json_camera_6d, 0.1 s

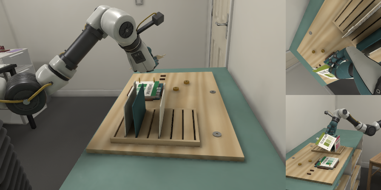R 31 -132 731, 23 -21 95, 34 93 12, 0, tips 15 41 125, 27 51 124, 5 53 125, -10 43 56, -22 42 51. Base. Camera 404, -9 -90 -43
{"arm": {"position": [0.031, -0.132, 0.731], "rotation": [0.911, -0.298, -0.285, 0.342, 0.932, 0.119], "gripper": 0.000, "thumb": [0.015, 0.041, 0.125], "index": [0.027, 0.051, 0.124], "middle": [0.005, 0.053, 0.125], "ring": [-0.010, 0.043, 0.056], "little": [-0.022, 0.042, 0.051]}, "base": [0.000, 0.000, 0.000]}

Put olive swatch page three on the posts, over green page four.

{"arm": {"position": [0.023, -0.126, 0.769], "rotation": [0.960, -0.151, -0.236, 0.188, 0.972, 0.141], "gripper": 0.000, "thumb": [0.019, 0.075, 0.106], "index": [0.020, 0.037, 0.118], "middle": [0.005, 0.039, 0.116], "ring": [-0.010, 0.044, 0.056], "little": [-0.021, 0.041, 0.051]}, "base": [0.000, 0.000, 0.000]}
